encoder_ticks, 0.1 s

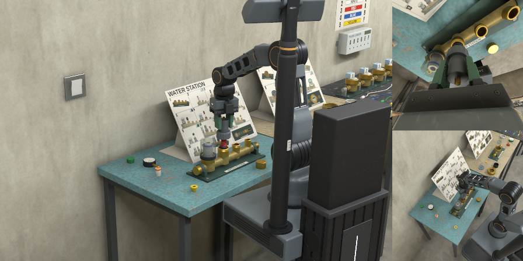R joints -2 3 116 0 61 -169, 426 10 174, 0 0 -100, -17 -99 0, 35. Torso joints 481. Camera -1162 1212 885, 78 -53 -35, -56 -83 0
2030,2086,3367,2048,2738,130,35,481

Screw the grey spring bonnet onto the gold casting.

2030,2107,3394,2049,2688,130,28,481
